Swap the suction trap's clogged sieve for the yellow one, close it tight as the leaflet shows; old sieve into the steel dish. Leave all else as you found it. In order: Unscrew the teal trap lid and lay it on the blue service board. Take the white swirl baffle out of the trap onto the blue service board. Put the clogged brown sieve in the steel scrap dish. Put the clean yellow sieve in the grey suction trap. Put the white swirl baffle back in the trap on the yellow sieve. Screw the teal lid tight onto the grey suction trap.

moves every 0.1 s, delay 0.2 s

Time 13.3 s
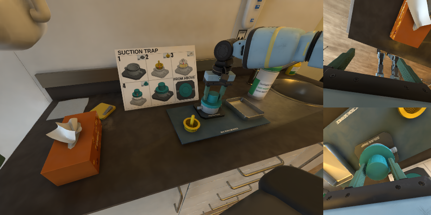C538 R561582376500600500401500511056e603514313 L413554277500600500592500540110e371522216

R500500500500553500500
R500499500500553500500
R500500500500554501500
R499500500500554501500
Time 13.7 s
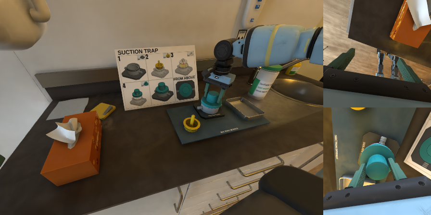C538 R561582375500600500439500580056e602511313 L413554277500600500592500540110e371522216

R500500500500550500500
R500500500500535500500
R500500500500518500481
R500500500500500500500
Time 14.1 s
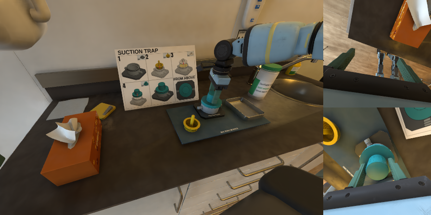C538 R561582375500600500515500599056e599508312 L413554277500600500592500540110e371522216

R500500500500484500500
R500500500500468500500
R500500500500455500500
R500500500500449500500
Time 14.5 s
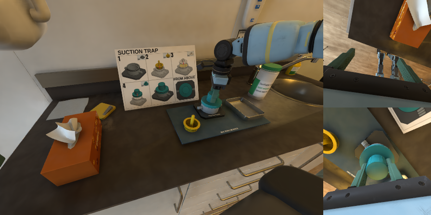C538 R561582375500600500519500598047e599507312 L413554277500600500592500540110e371522216

R500500500501449500500
R500500500501449500500
R500500500501449500500
R500500500501449500500
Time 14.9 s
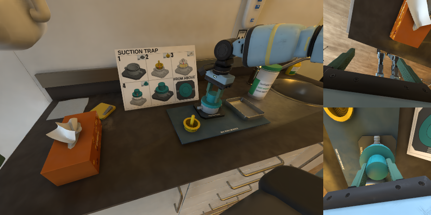C538 R561582375500600500450500586047e602511313 L413554277500600500592500540110e371522216

R500500500501448500500
R500500500501448500500
R500500500501449500500
R500500500501449500500
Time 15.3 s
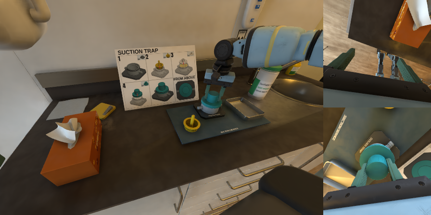C538 R561582375500600499403500526047e603514313 L413554277500600500592500540110e371522216

R500500500501449500500
R500500500501449500500
R500500500501448500500
R500500500501448501500
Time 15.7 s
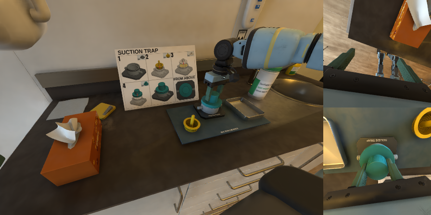C538 R561582376500600499413500451047e604516314 L413554277500600500592500540110e371522216

R500500500501449501500
R500500499500449501500
R500500499500449500500
R500500499500449501500
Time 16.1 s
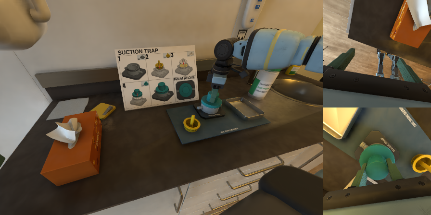C538 R561581376500600500473500404047e605518314 L413554277500600500592500540110e371522216

R501500499500448501500
R501500499500448500500e504508500
R500500499500451500500
R500499499500463501500
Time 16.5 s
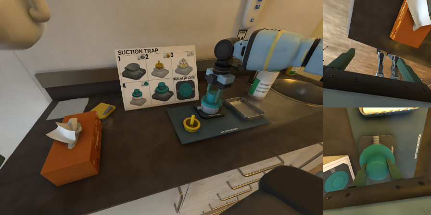C538 R561581376500600500549500413047e606520314 L413554277500600500592500540110e371522216

R501498499500475501500
R500498500500483500500
R500498500500487499500
R500498499500492500500
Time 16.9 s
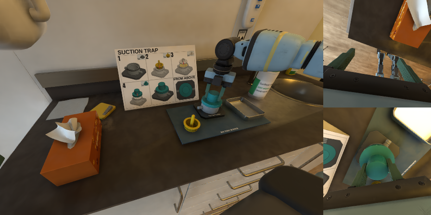C538 R561581375499600500588501453047e607522314 L413554277500600500592500540110e371522216

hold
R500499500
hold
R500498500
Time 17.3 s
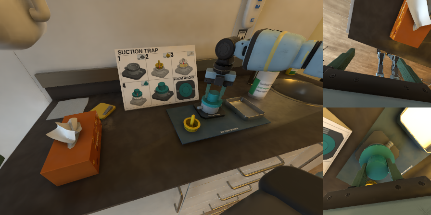C538 R561580375500600500594500465047e607522314 L413554277500600500592500540110e371522216

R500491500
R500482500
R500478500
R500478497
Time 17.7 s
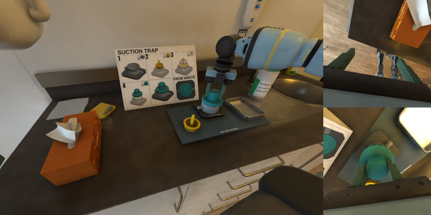C538 R561577375500600500594500465048e607521314 L413554277500600500592500540110e371522216

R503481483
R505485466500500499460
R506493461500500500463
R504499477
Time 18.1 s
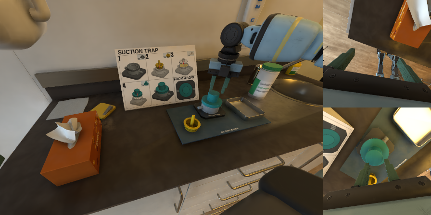C538 R562569370500600500594500465037e609518311 L413554277500600500592500540110e371522216

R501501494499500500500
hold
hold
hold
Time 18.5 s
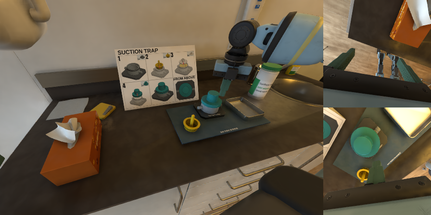C538 R563568362500600500594500465000e616519307 L413554277500600500592500540110e371522216

R499502508500505500525
R498504518500509500540
R497505521500511500540
R497504521500511500540
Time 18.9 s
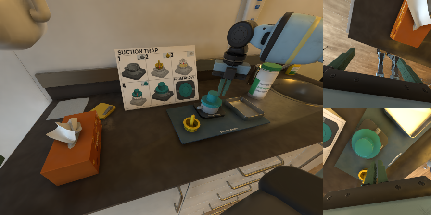C538 R563568365500600500592500460013e614518308 L413554277500600500592500540110e371522216

R498504520500510500537
R498504517500509500500
R499503510501506500500
hold
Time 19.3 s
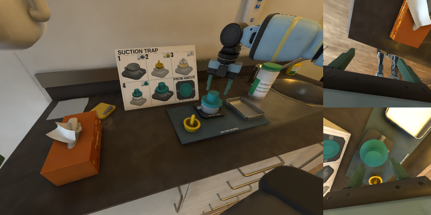C538 R562570374500600499584500446070e608517312 L413554277500600500592500540110e371522216

hold
R500500500500500500500
hold
R500502501
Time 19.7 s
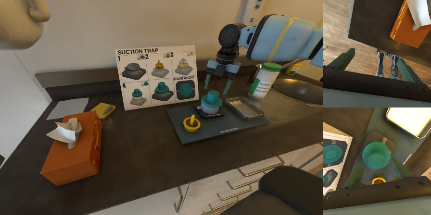C538 R561570375500600500582500443072e606517313 L413554277500600500592500540110e371522216

R500511501
R499522501
R499525501
R500520501
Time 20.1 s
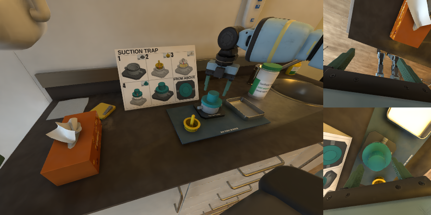C538 R561574376500600500582500443072e606518313 L413554277500600500592500540110e371522216

R500512500
hold
hold
R500500500500500500464
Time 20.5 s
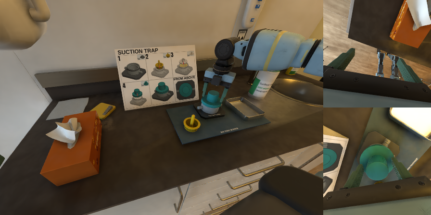C538 R561581376500600500582500443072e606520314 L413554277500600500592500540110e371522216

hold
hold
hold
hold
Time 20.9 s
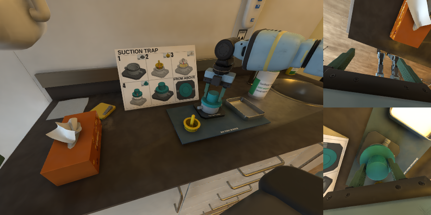C538 R561581376500600500582500443048e606520314 L413554277500600500592500540110e371522216

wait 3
R500499500500499500500
R500499500500497500500
R500498500500492500500
R500498500500487500500
R500497500500483500500
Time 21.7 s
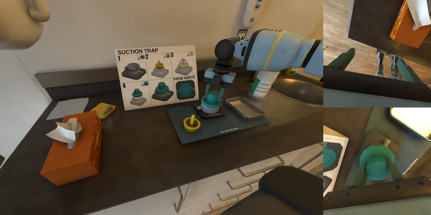C538 R561581376500600500583500445047e606520314 L413554277500600500592500540110e371522216

R499496500500484500500
R499496500501490500500
hold
hold
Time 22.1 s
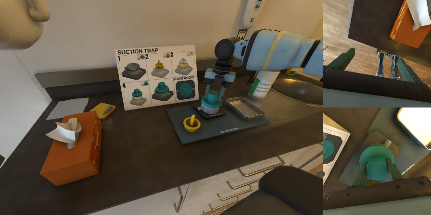C538 R561581376500600499592500460048e606521314 L413554277500600500592500540110e371522216

R500497500
R500501499500500500514
R501503499500508500509
R501503500500518500500
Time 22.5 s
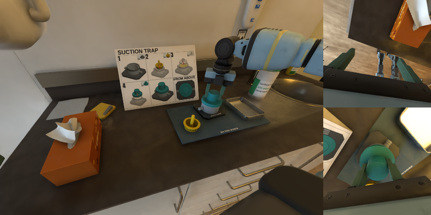C538 R561580376500600500593500464047e606520314 L413554277500600500592500540110e371522216

R500501500500531500500
R500500500499543500500
R500500500499548500500e499499500
R500500500500549500500
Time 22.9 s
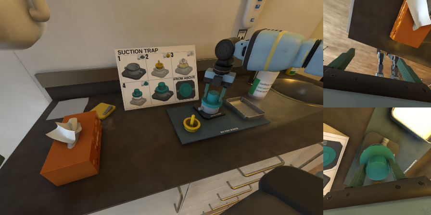C538 R561581376500600500575500434056e606519314 L413554277500600500592500540110e371522216

R500500500500549500500
R500499500500549500500
R500500500500549500500
R500500500500549500500
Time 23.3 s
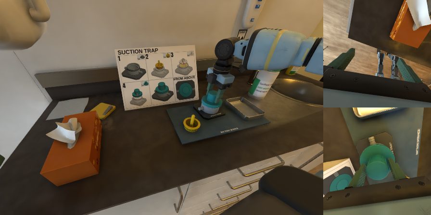C538 R561581376500600500520500402056e606519314 L413554277500600500592500540110e371522216

R500500500500549500500
R500500500500546500500
R500500500500533500500
R500500500500517500481
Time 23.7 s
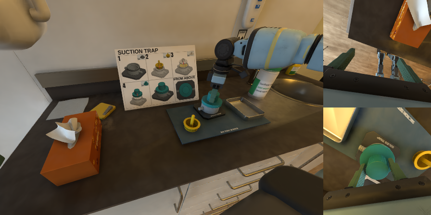C538 R561581376500600500448500414056e605516313 L413554277500600500592500540110e371522216

R500500500500500500500
R500500500500485500500
R500500500500470500500
R500500500500460500500
